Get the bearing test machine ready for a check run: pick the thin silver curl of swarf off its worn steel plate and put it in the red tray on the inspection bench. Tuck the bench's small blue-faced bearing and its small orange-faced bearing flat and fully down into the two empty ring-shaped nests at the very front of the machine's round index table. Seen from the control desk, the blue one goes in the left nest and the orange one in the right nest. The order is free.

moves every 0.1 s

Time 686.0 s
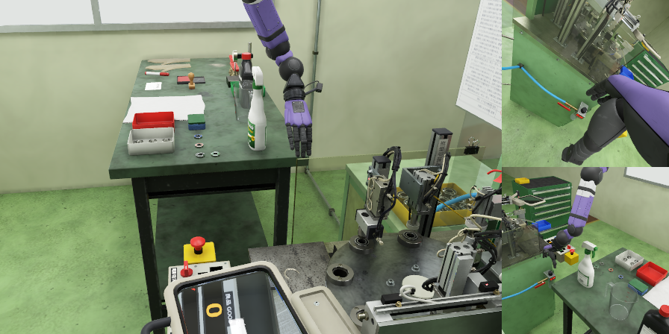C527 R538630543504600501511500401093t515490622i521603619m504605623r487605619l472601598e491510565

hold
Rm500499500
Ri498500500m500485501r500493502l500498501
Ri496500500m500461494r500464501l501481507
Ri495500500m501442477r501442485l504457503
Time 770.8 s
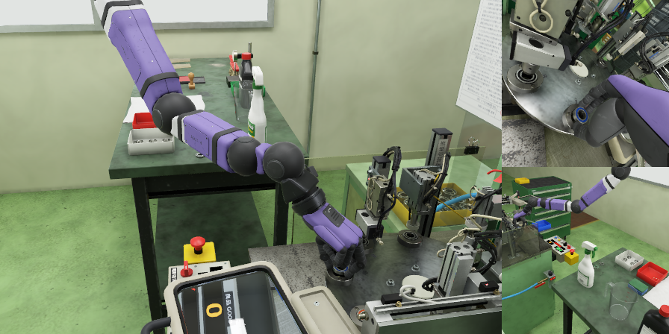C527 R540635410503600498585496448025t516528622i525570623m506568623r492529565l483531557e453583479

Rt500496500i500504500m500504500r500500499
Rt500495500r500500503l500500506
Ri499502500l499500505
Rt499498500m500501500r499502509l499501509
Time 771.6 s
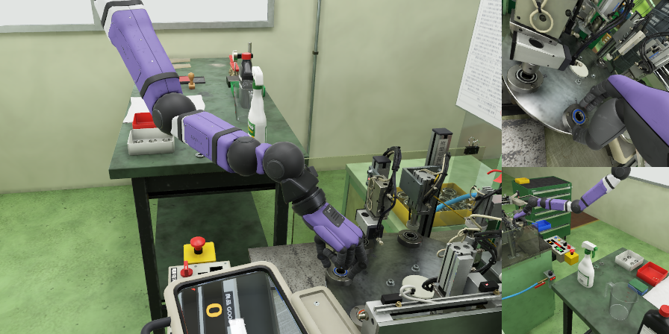C527 R540635410503600498585496448035t515522622i523573622m506573623r492530576l482532566e453583479

R500498500l500501505
R500496500
R500494500
R500493500
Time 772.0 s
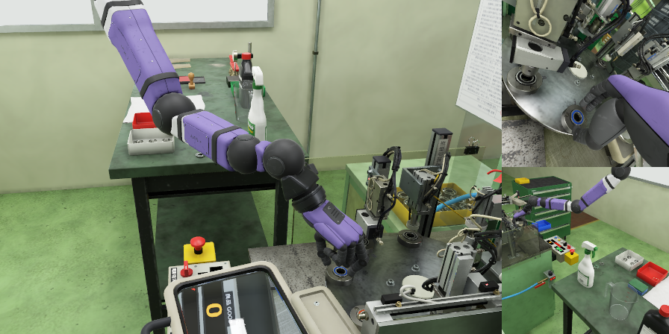C527 R539634410503600498585496448035t515522622i523573622m506573623r491531578l482532570e453583479

R500495500
hold
R500500500
hold
R499500500t500495500i500505500m500505500
R493498504499500498500t500486500i500514500m500514500
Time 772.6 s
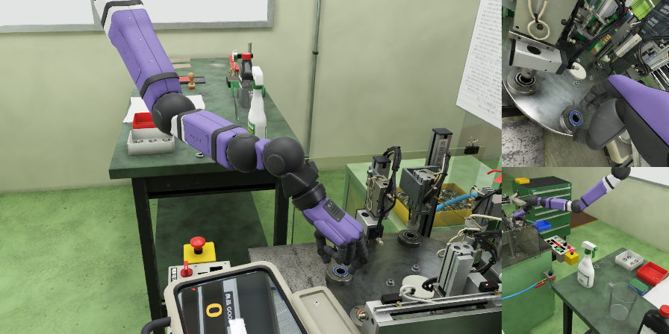C527 R539633410504600498585496448040t515520622i523575622m506575623r491531578l482532570e453583479

R484496510497500494500t500478500i500521499m500521500
R473495517495500491500t500476500i500524497m500525500
R466493521493500489500t500480500i500518497m500520500
R461493525494500490500
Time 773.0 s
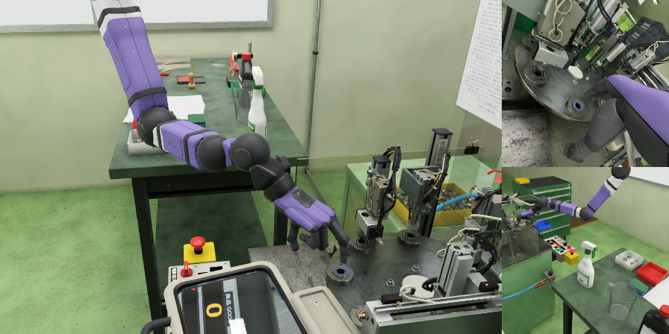C527 R528630417517598489584480449093t515494622i523601620m506603623r491531578l482532570e441595489

R459494528495500491500t500494500i500504499
R458495529495500492500
R458497530496500493500
R459497529497500494500
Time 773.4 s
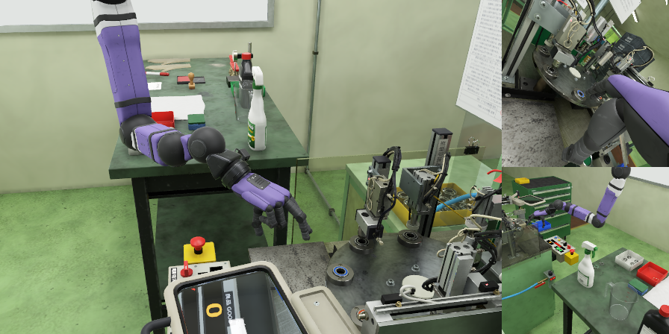C527 R511628429527595483581468450093t515490622i524603619m507605623r491531578l482532570e425605506

R460497528497500494500
R462497527497500495500
R466498525498500495500
R474498518498500496500
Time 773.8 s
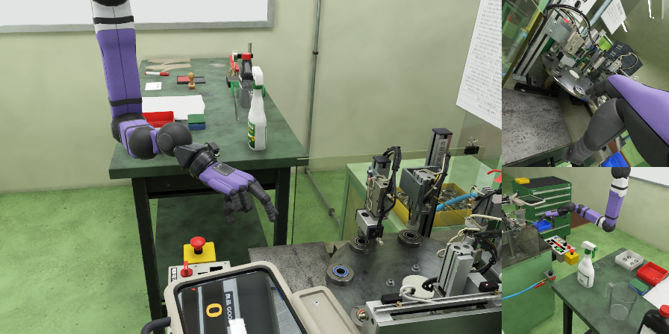C527 R496626440534591479578459452093t515490622i524603619m507605623r491531578l482532570e413608523

R482499513
R491500506500500499500
hold
R500501500500500500500
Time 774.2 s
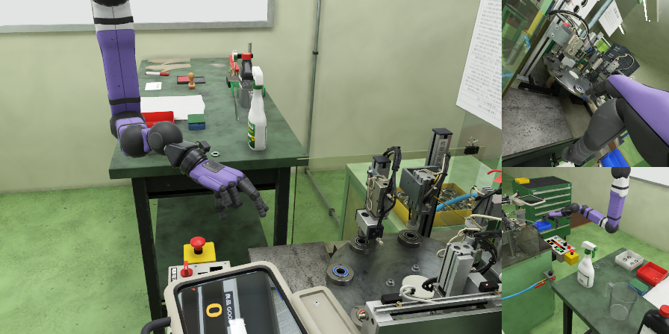C527 R492626442536591478577458452093t515490622i524603619m507605623r491531578l482532570e411609529

R501500500
hold
hold
hold
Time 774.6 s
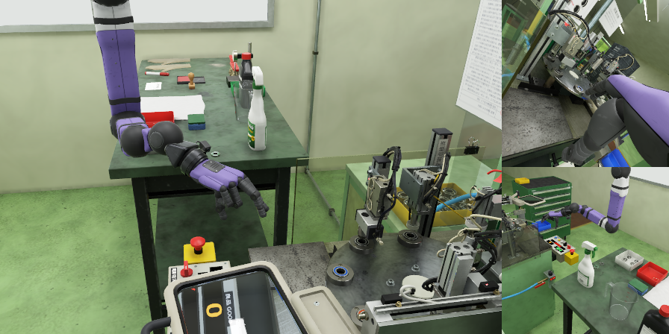C527 R492626442536591478577458452093t515490622i524603619m507605623r491531578l482532570e411609529

hold
hold
hold
hold
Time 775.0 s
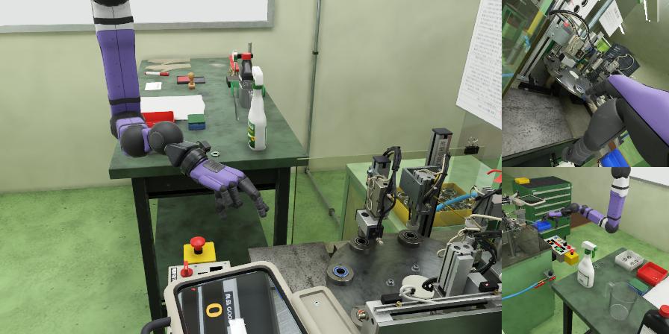C527 R492626442536591478577458452093t515490622i524603619m507605623r491531578l482532570e411609528

done
